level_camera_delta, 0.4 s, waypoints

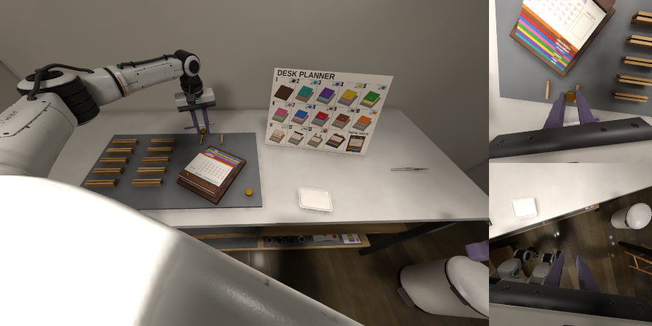R 406 311 50, 0 100 0, 91 0 -41, 30. L -171 465 540, 0 100 1, -95 0 -31, 25. Base. Head 24 52. Camera 1342, 0 78 62, 100 0 0

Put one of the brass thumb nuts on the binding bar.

R500500500500500500500 L483465414500442499475 B500500500
